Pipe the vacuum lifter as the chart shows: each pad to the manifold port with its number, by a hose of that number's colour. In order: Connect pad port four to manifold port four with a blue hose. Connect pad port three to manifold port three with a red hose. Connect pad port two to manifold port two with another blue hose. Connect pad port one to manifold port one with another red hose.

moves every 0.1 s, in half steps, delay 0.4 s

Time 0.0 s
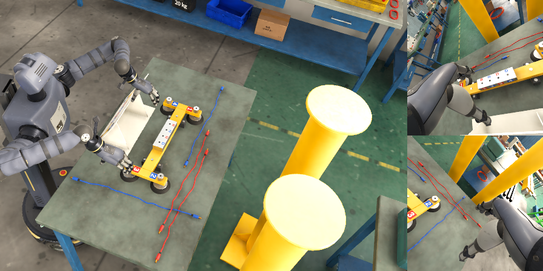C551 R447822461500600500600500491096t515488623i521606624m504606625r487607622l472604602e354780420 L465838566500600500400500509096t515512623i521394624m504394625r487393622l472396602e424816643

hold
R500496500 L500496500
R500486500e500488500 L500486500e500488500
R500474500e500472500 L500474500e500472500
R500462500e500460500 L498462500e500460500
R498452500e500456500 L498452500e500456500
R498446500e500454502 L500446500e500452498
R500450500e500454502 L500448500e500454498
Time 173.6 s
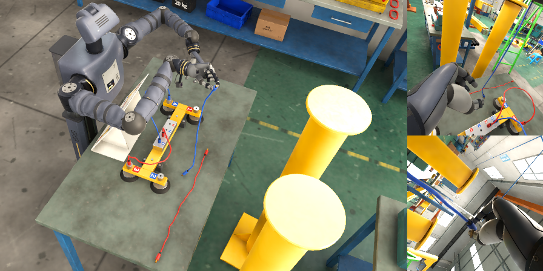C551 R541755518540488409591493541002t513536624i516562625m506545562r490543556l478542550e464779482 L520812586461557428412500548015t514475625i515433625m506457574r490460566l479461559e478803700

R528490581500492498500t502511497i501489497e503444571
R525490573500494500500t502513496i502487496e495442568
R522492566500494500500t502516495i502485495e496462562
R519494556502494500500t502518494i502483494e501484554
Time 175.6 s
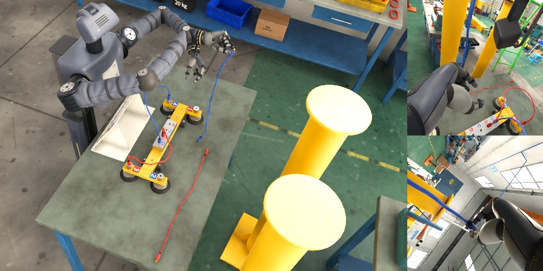C551 R558750566550488414586493551001t512537624i515561625m506545562r490543556l478542550e472766528 L520812586461557428412500548015t514475625i515433625m506457574r490460566l479461559e478803700

hold
hold
hold
R500510496500502500500
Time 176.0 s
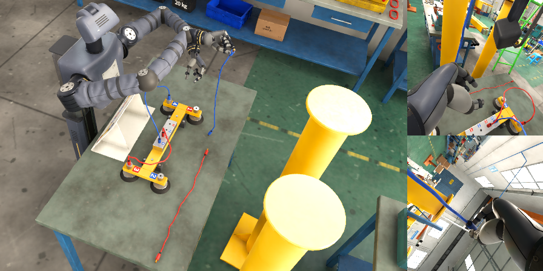C551 R558750566550488414586493551001t512537624i515561625m506545562r490543556l478542550e472766528 L520812586461557428412500548015t514475625i515433625m506457574r490460566l479461559e478803700

R501520494
R501526494500502500500
R501526490500504500500
R501532488500504500500
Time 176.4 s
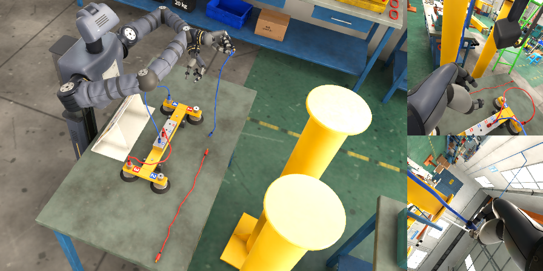C551 R558751566550488414586493551001t512537624i515561625m506545562r490543556l478542550e473766528 L520812586461557428412500548015t514475625i515433625m506457574r490460566l479461559e478803700

R498538484500504500500t503515495i503486495
R493544473500506500500t502510497i501491497
R490550463500506500500e505518466
R484552454502506500500t502511497i501489497e502516456
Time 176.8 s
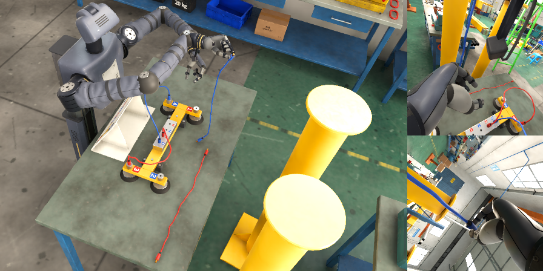C551 R558756564548487413587493549001t512537624i515561625m506545562r490543556l478542550e473768527 L520812586461557428412500548015t514475625i515433625m506457574r490460566l479461559e478803700

R479554446502508500500t502513496i502487496e501518450
R472550435502510500500t503515495i503485495
R467548426502512502500t503518494i503483494
R460544416502512502500t503519493i503481493
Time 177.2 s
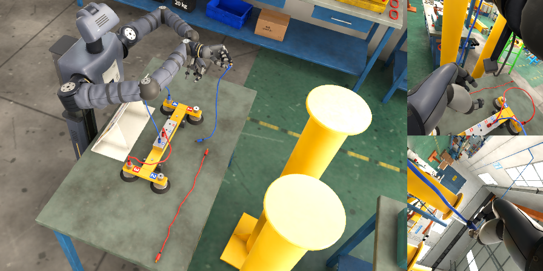C551 R557766559545487412588493546002t512536624i515562625m506545562r490543556l478542550e475772522 L520812586461557428412500548015t514475625i515433625m506457574r490460566l479461559e478802700

R456542411504512502500t503521492i503479492
R457540409504512502500e479514424
R457540409504512502500e477512429
R457540409504514502500t504521492e473516429
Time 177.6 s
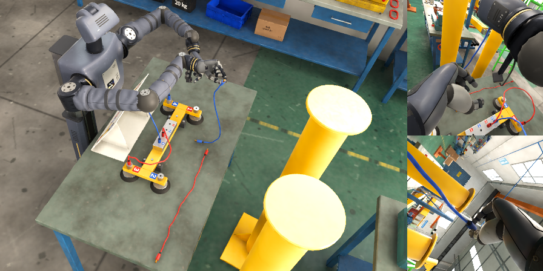C551 R549778542538489408592493539001t512537624i516561625m506545562r490543556l478542550e474778506 L520812586461557428412500548015t514475625i515433625m506457574r490460566l479461559e478802700

R457540409504514502500e470518433
R457542409504512500500e465520430
R457542409504512500500e462522434
R457544409506514503500t504518493i503483493e460522438
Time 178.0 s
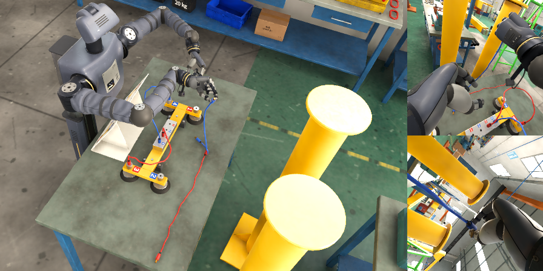C551 R540786524532492406594494532001t512537624i516561625m506545562r490543556l478542550e470780493 L520812586461557428412500548015t514475625i515433625m506457574r490460566l479461559e478802700

R461544410506516503500t504520492i503481492e459520444
R462548412508518503500t504514495i502487495
R466550412508518503500t503509497i501491497
R470554413510520503500
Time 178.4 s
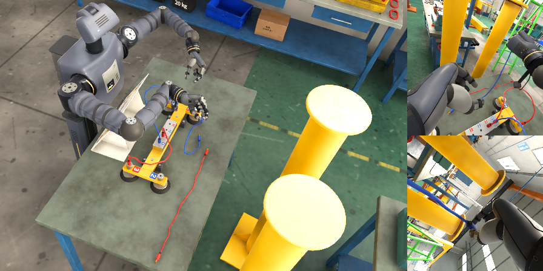C551 R531795505523494403597494524001t512537624i516561625m506545562r490543556l478542550e462784478 L520812586461557428412500548015t514475625i515433625m506457574r490460566l479461559e478803700

R474556413512522503500t502510497
R478562415514526503500i501491498e470526473
R482566418516528504500
R487568422518530504500t502511497i501489497
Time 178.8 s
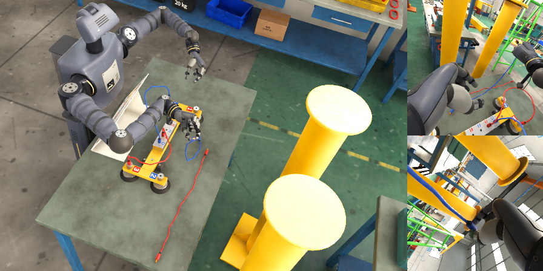C551 R522806486511500401599495511002t513536624i516561625m506545562r490543556l478542550e453790466 L520812586461557428412500548015t514475625i515433625m506457574r490460566l479461559e478802700

R491568427520530502500t501510497i501490497
R495568429520532502500t502511497i502489497
R498570434522532504500
R496574435522528502500t502513496i502487496e496528502
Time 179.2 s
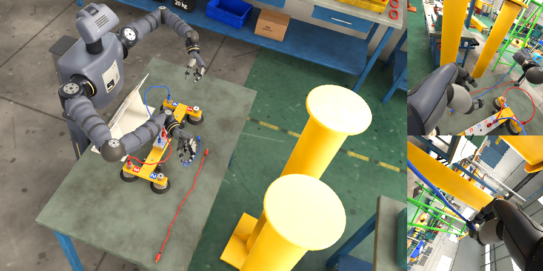C551 R517822465489513401599497488002t513536624i515562625m506545562r490543556l478542550e445799459 L520812586461557428412500548015t514475625i515433625m506457574r490460566l479461559e478803700

R494578435522526498500t502515495i502485495e492526499
R488582437525522494500t502517494i502483494
R482584440525516492500t503519493i503481493
R473586443525508488500t503521492i503479492
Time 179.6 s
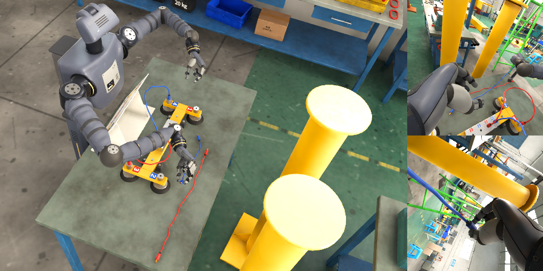C551 R515836453468526409595503468002t513537624i516562626m506545562r490543556l478542550e444804459 L520812586461557428412500548015t514475625i515433625m506457574r490460566l479461559e478803700

R469588449524502482500i504479492
R464590456524496478500
R460588462524490476500e423516466
R457586466523486474500
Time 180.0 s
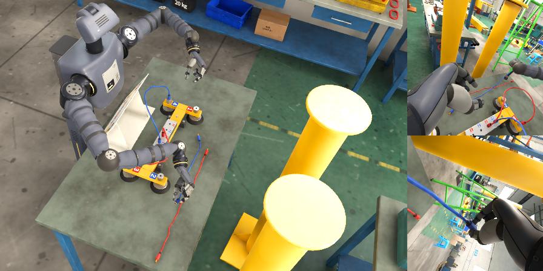C551 R511857438457545422589506454001t512537624i515561625m506545562r490543556l478542550e438813457 L521812586461557428412500548015t514475625i515433625m506457574r490460566l479461559e478803700

R457586468523486472500
R459584472520490476500t506521492
R464578476514492481500
R473568483509494489500t507518493i501483493
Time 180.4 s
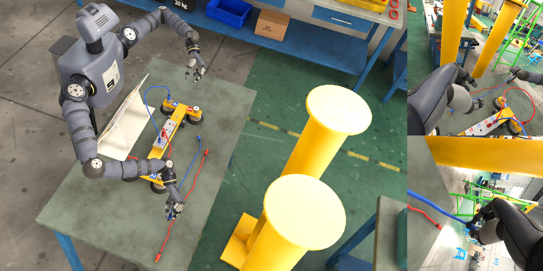C551 R503877430470564429592498460000t511537624i518560626m506545562r490543556l478542550e423818450 L520812586461557428412500548015t514475625i515433625m506457574r490460566l479461559e478803700

R479558488505496494500t506512496i499489496
R487550493500498496500t506509497i499491497e497516506
R488544497i500491497e503514506
R490540497498498500500t502511497e505514507
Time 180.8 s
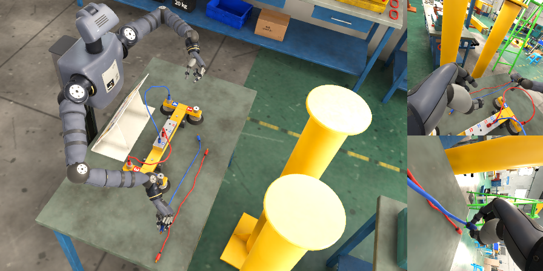C551 R496894425484575436593489465000t511537624i518561626m506545562r490543556l478542550e411822448 L520812586461557428412500548015t514475625i515433625m506457574r490460566l479461559e478803700

R488540497
R490536497498500502500
R492530499498500502500t500508498i501493498
R496518500498500500500t500503499i500497499
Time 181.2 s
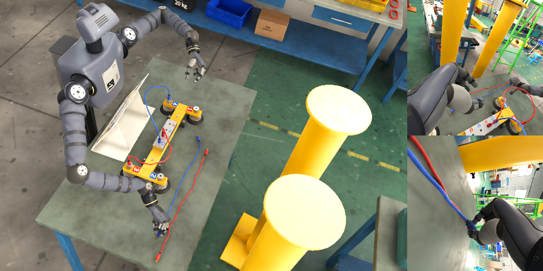C551 R494903424486575436593488466002t515536624i516561625m506545562r490543556l478542550e411824449 L520812586461557428412500548015t514475625i515433625m506457574r490460566l479461559e478802700

Rt500499500i500501500
Rt501498500i500502500
Rt501497500i500503500
Rt501496500i500504500
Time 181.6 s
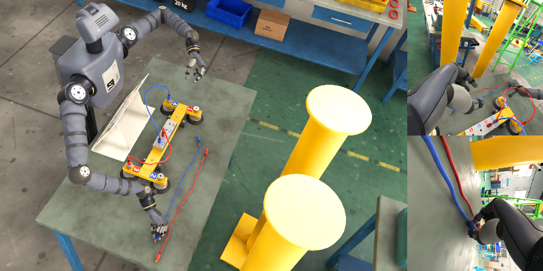C551 R492910423486574434593488466002t514536625i516562625m506545562r490543556l478542550e412828451 L520812586461557428412500548015t514475625i515433625m506457574r490460566l479461559e478803700

Rt500492500i500505500m500499505r500498504l501498504
Ri500502500m500499506r500499503l501497504
Rt501494500m500500507r500498506l500499504
Rt501496500r500499504l500500502
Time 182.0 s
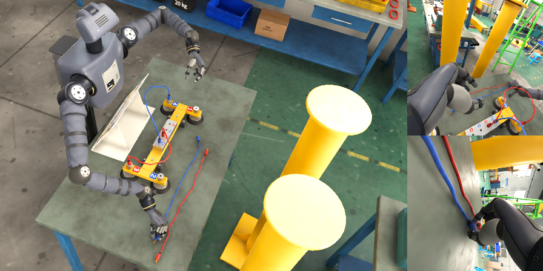C551 R492910423486574434593488466007t515533625i515565625m506545562r490543556l478542550e412828451 L520812586461557428412500548015t514475625i515433625m506457574r490460566l479461559e478803700

R498498500m500501504r500500504l500500502
R498482500m500500502r500500502
R500464500m500500502r500500502l500500502
R502454500t500501500m500500502r500500502
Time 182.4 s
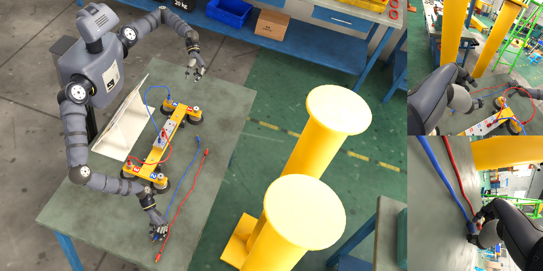C551 R492910423486574434593488466015t515526625i515568626m506544569r490541561l478540555e412828451 L520812586461557428412500548015t514475625i515433625m506457574r490460566l479461559e478803700

R500456500t500502500r500500502l501500502
R500474500r500499501
R500492500m500499501r500499501
Rl500499501
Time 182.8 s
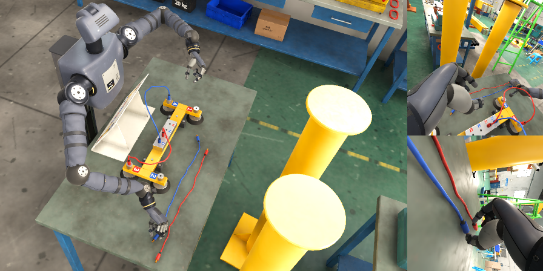C551 R492904423486574434593488466017t515524625i515568626m506544573r490541565l478540557e410825450 L520812586461557428412500548015t514475625i515433625m506457574r490460566l479461559e478803700

hold
Rl500500501 L500502500
L508520497508500499500
L517544490516500498500
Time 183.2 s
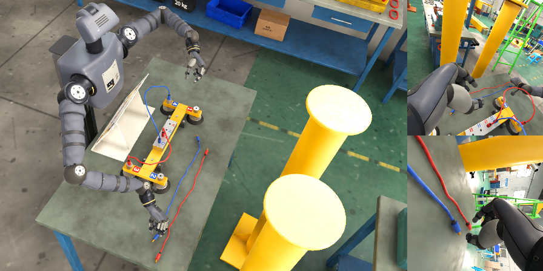C551 R492901423486574434593488466015t515526625i515568626m506544574r490540566l479540559e409824449 L520812586461557428412500548015t514475625i515433625m506457574r490460566l479461559e478803700

L530568483522500496500
L536588479529500495500
L540598478535500495500
L540600478535500493500
L538600478535500493500
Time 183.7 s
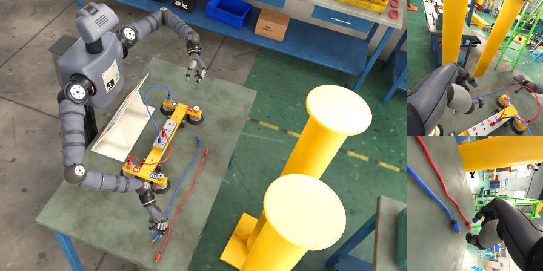C551 R492901423486574434593488466015t515526625i515568626m506543574r490540566l479539560e409824449 L523818585462563433412497548015t514475625i515433625m506457574r490460566l479461559e482807696

L538600478535500493500
L540600478535500493500
L540600478537498494500e538526437
L536598477537498492500
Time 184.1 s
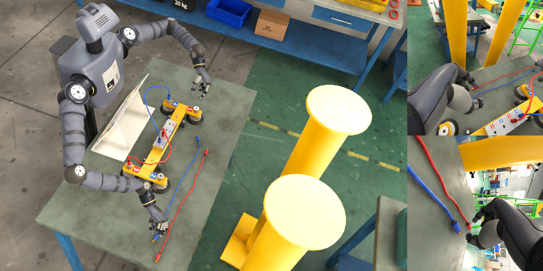C551 R492901423486574434593488466015t515526625i515568626m506543574r490540566l479539560e409824449 L532840581464579450412489546015t514475625i515433625m506457574r490460566l479461559e492816685

L532592477537496490500
L526582478537494490500
L520570482537490490500
L514556483537488488500
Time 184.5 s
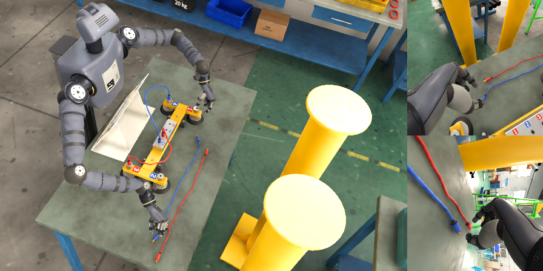C551 R492901423486574434593488466015t515526625i515568626m506543574r490540566l479539560e409824449 L539859577467589469412482543015t514475625i515433625m506457574r490460566l479461559e498821675

L508546485536488485500
L501534488534486485500
L495524489534484485500
L489514491532484485500
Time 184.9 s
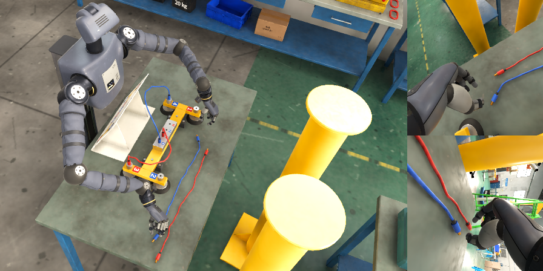C551 R492901423486574434593488466015t515526625i515568626m506543574r490540566l479539560e409824449 L546879573475597497408477532015t514475625i515433625m506457574r490460566l479461559e506827656

L485506492532484483500e512498441
L484502494532482483500
L485500492532482483500
L485502492532482485500
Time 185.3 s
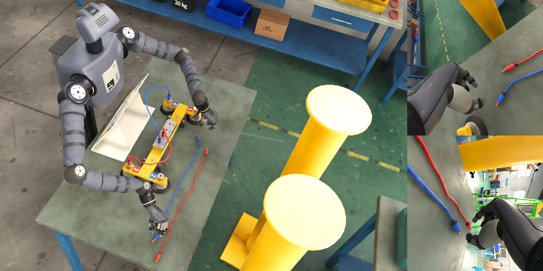C551 R492901423486574434593488466015t515526625i515568626m506543574r490540566l479539560e409824449 L546886572484597519403481516015t514475625i515433625m506457574r490460566l479461559e508829643

L485502492532482485500
L484508494532482485500
L485520492532484485500
L484544494529484487500
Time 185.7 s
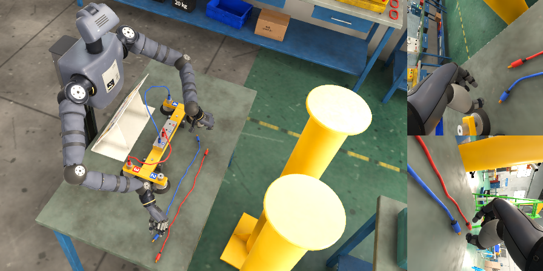C551 R492901423486574434593488466015t515526625i515568626m506543574r490540566l479539560e409824449 L543886571492592540400491500015t514475625i515433625m506457574r490460566l479461559e509830630

L486566495525486486500
L490566497517492490500
L494550497509496495500
L498526500504498498500
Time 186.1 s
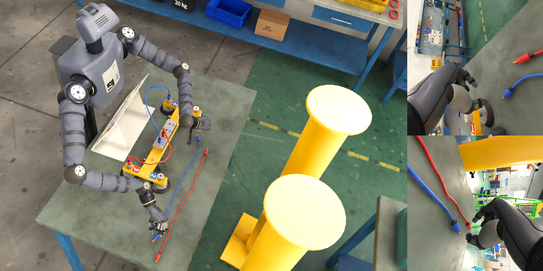C551 R492901423486574434593488466015t515526625i515568626m506543574r490540566l479539560e409824449 L540889570495581559401504486015t514475625i515433625m506457574r490460566l479461559e506833614

L498508502
hold
hold
R502506500500506500500 L500512502e498498496
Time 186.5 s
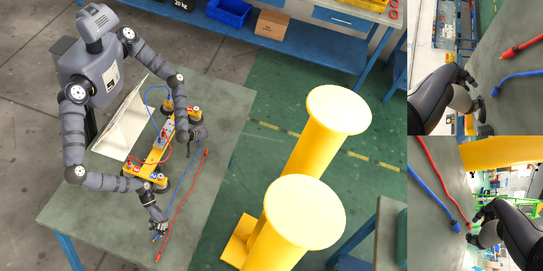C551 R492901423486574434593488466015t515526625i515568626m506543574r490540566l479539560e409824449 L539900570496574567403512481015t514475625i515433625m506457574r490460566l479461559e501838607

R502514502500514500500 L500524504e495504493
R502522504500520500500 L500530502e491510493
R504528502500522500500 L500532502
R504530502500518500500 L500526502
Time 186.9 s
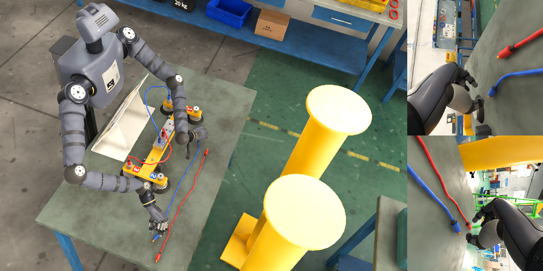C551 R492901423486574434593488466015t515526625i515568626m506543574r490540566l479539560e410824449 L539901570496574567403512481015t514475625i515433625m506457574r490460566l479461559e500838606

R502530502500514500500 L500522502
R500528500 L500518500
R500524500 L498516500
R498514502
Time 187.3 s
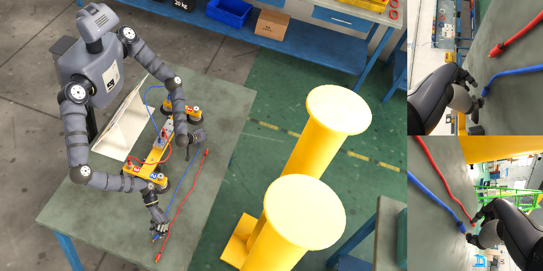C551 R492905424478574437588488454015t515526625i515568626m506543574r490540566l479539560e414828452 L538907571496574568403512481015t514475625i515433625m506457574r490460566l479461559e498840604

L500508502t503500500
Rt504498500
Lt505501500
Rt505497501 Lt506501501
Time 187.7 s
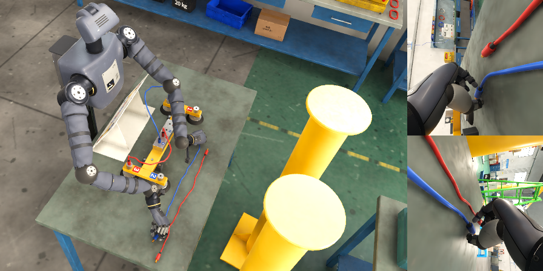C551 R492911424474574438585488449014t513526624i515568626m506543574r490540566l479539560e418832455 L538911570496574567403512481014t513474624i515433625m506457574r490460566l479461559e496842603

R500504498t506497501e504494498 L502504504
R500500498t505501501i500496500 L502502504t505498501i500503500
Rt503503501i500495500 Lt503496500i500504500
Rt502504500i500495500 Lt503495500i500504500
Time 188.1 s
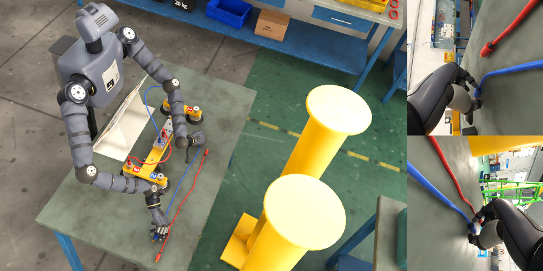C551 R492911424474574438585488449013t512528624i515568625m506543574r490540566l479539560e418832455 L538911570496574567403512481014t512473624i515433625m506457574r490460566l479461559e496842603

Rt502505500i500494500 L502504502t503494500i501504500
Rt502506500i500494500 Li501504500
Ri501494500 Lt503495500i500504500
Rt502501500i500498500 Lt503494500i500504500
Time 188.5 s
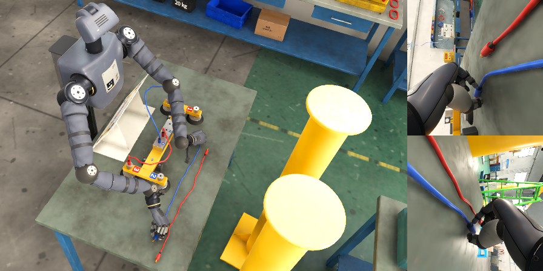C551 R492911424473574438585488449011t513528625i516564626m506543574r490540566l479539560e418831455 L538911571496574567403512481011t512472624i515435625m506457574r490460566l479461559e496842603

Rt503509497i502491496m500500499r500500499l500500499 Lt503494500i500501500
Rt504517494i503483493m500500497r500500497l501500497 Lt503492498i501507498
Rt504523492i503479491 Lt504485494i502515494m500500497r500500497l500500498
Rt504522492m500500497r500500497l501501497 Lt505479492i504522491
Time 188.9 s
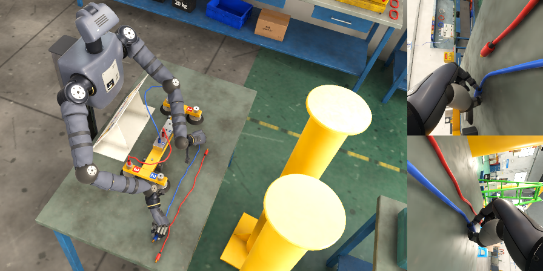C551 R492911424474574438585488449005t513531625i516559626m506543574r490540566l479539560e418831455 L538911571496574567403512481005t512468625i516439626m506457574r490460566l479461559e496842603

Rt504518494i503483494m500500497r500500497 Lm500500497r500500497l501500497
Rt504512497i502490497m500500497r500500497l500500498 Lm500500497r500500497
Rt503509497i501491497m500500497r500500497l500500498 Lm500500497l501499498
Rm500500497r500500497l500500498 Lm500500497r500500497l500500498
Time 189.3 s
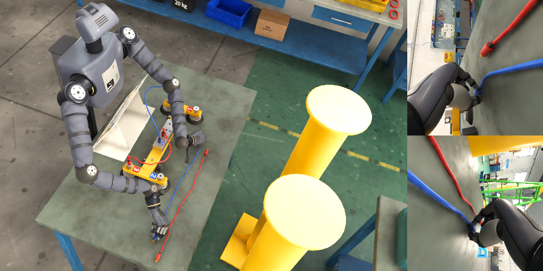C551 R492911424474574438585488449003t513533624i516557625m507543571r490540563l479540557e418831455 L538911571496574567403512481002t512466624i516441625m506457572r490460563l479461558e496842603

R500498500m500500497l500501498 L500500500
R502478502502498500500m500500497r500501498l500501498 L498478498496502502500t506480493m500500497r500499497l500500498
R505454507508496501500 L496454496490504503500
R509440515518494500500m500501498r500501498l500501498 L494438495481510508500t506486496i499514495m500500497r500499498l500499498
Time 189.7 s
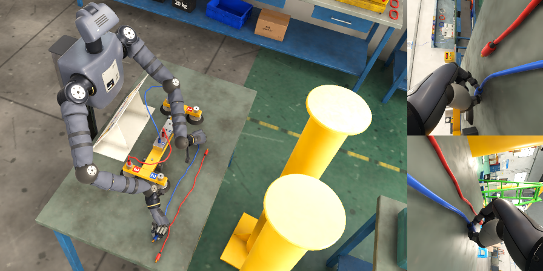C551 R492911424474574438585488449004t513532624i516558625m507544567r490540559l479540554e418831455 L538911571496574568403512481001t512465624i519441625m506457568r490460560l479460555e496842603

R510438523526490499500 L490434495475516512500t505488496i498512495m500499498e540468568
R514438525530486497500 L491432493473518511500t505490497i498510496m500499498r499499498e535466570
R516438526532484497500m500501499r499502499 L491434491471518513500t504487496i501512496m500499499l500499499e528470565
R516442526532486497500t502513497i502489496 L491436491471518513500t502484495i502514495r500499499e522474564
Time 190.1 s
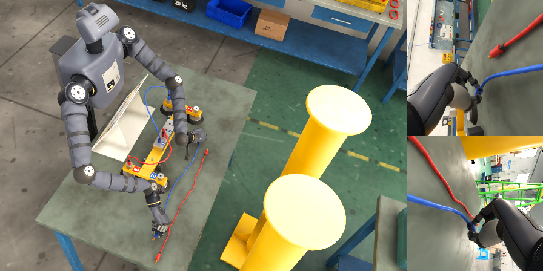C551 R493903425475578443587491451004t514532624i516558625m507544564r490541557l478541552e415826451 L538903570496578562402508484002t513466624i519441625m506457565r490459558l479460553e501839611

R516444526532486497500t502515496i502487495 L493438491471518513500t501482494i503516494r500499500e516476562
R513450529532486497500t502513497i502489496 L491444493471518513500t501485495i502514495r500499500e510480559
R513454531532486497500t502515496i502487495 L490452495471518513500t502483494i503516494
R511464533534486499500t502512496i502489496 L488460497470518515500t501489497i502510497
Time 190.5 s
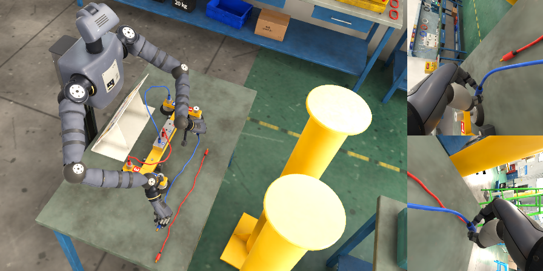C551 R496892431481588457591499458005t514532624i516558625m507545563r490542556l478542551e410819447 L536891568497588547400499495003t516467624i516441625m507455563r490458556l478459551e507834622

R513472535534486497500t502514495i502487495 L488468497470518515500t500491497i501509497
R512482539532486497500t502512496i502489496 L488478497469518513500
R510488541532486497500t502510498i501491497 L486488499469518513500
R508494543532486497500 L486492501471516513500t501489497i502510497
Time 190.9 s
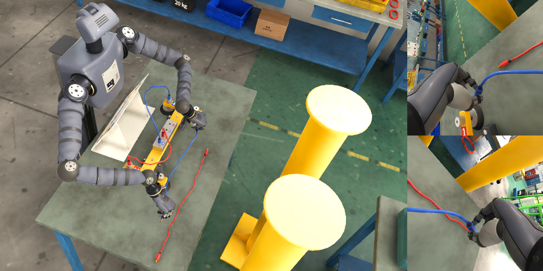C551 R499882438487597477595506469004t513532624i516558625m507546563r490543556l478542551e406813445 L534880565493596527401490510003t515466624i516441625m507455563r490457556l478459551e509829635

R508498543532486497500 L486496501471518513500t501490497i501509497
R510500545532486497500t502510497 L486496499469518513500
R510500545534486499500 L484498498469518513500e481500554
R510502545534486499500e516508504 L486498501469518513500
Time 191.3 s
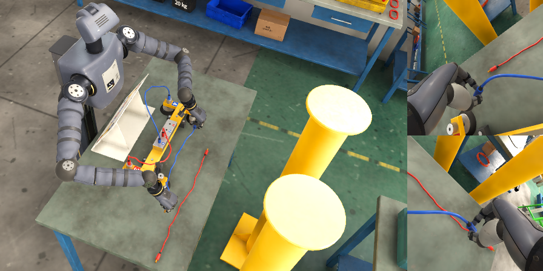C551 R502879448490599500598510481005t514532624i516558625m507546563r490543556l478542551e405811444 L531876564485599506405484527004t514467624i516441625m507455563r490457556l478459551e508829647

R510500545532486497500 L486498501471518513500t502488496i502511496
R512500545532486497500 L486498501471518513500t502486496i502513496
R509502547532486497500 L486498499469518513500t502488496i502511496
R510502545532486497500 L486498499469518513500t502490497i502509497
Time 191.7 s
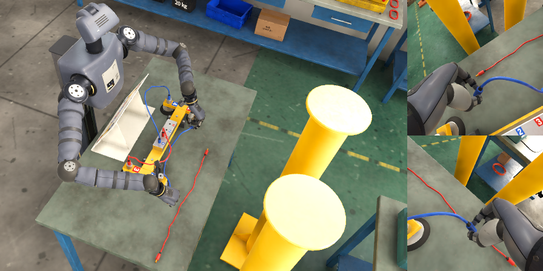C551 R504879458490597523599512494005t514532624i516558625m507546563r490543556l478542551e406813445 L527875563476596487411483543004t513467624i516441625m507455563r490457556l478459551e504830659

R510502545532486497500 L486498499469518513500t502488497i502511496
R509502547532486497500 L486500499471518513500t502485496i502513496
R509502547532486497500 L486498499471518513500t502490497i501509497
R510502543532486499500 L488498499471516513500
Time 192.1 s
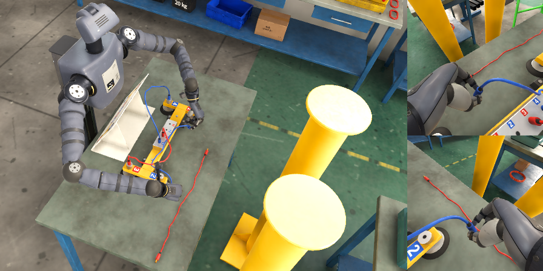C551 R506878469488589544599509507005t514532624i516558625m507546563r490543556l478542551e410816446 L524874562464588471420487558003t513467624i516441625m507455563r490457556l478459551e499830667

R510502539528488499500 L488500499473516511500
R507502531520492498500 L490500497479512508500
R504500520514494499500 L492500497485508507500
R501500510
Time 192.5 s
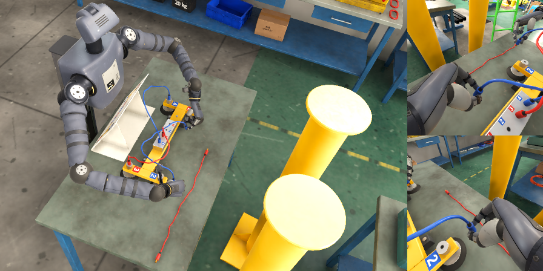C551 R508878480483575565598503521005t514532624i516558625m507546563r490543556l478542551e417825451 L520873561450575457430495572003t512467624i516441625m507455563r490457556l478459551e494833673

L498498500498502502500
R498500500500500500500 L498498500
hold
hold
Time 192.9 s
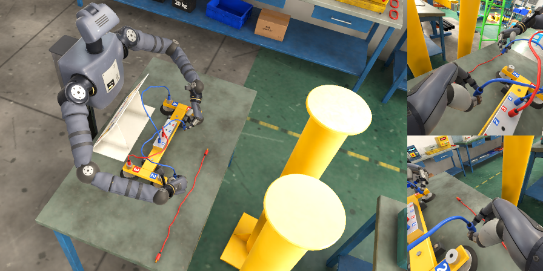C551 R509878485481567572597500526005t514532624i516558625m507546563r490543556l478542551e420829454 L518873560443567452435500576004t512467624i516441625m507455563r490457556l478459551e492836672

hold
hold
hold
hold
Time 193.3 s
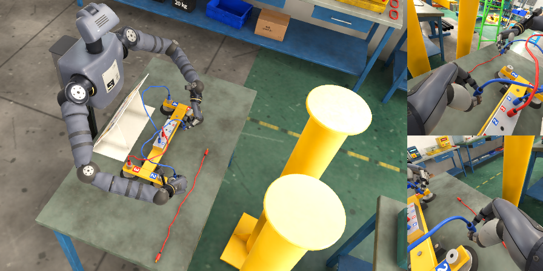C551 R509878485481567572597500526005t514532624i516558625m507546563r490543556l478542551e420829454 L518873560443567452436500577004t512467624i516441625m507455563r490457556l478459551e492836672

R489496505 L483496504
R477492512 L465490509
R464488515 L451486511
R460486516e462484482 L446486513e487480529
R460488516 L448492513e487482529
